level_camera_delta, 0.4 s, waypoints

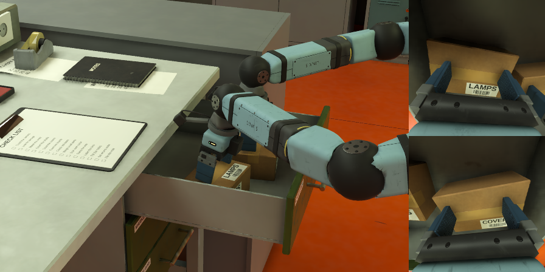R 125 774 1502, -1 100 0, 18 0 98, 94. L 31 771 1346, -17 98 8, 44 0 90, 94. Camera 855, 1 46 89, 100 -1 0

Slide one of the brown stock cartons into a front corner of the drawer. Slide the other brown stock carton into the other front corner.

R520513501500505499501 L524514485496495492501
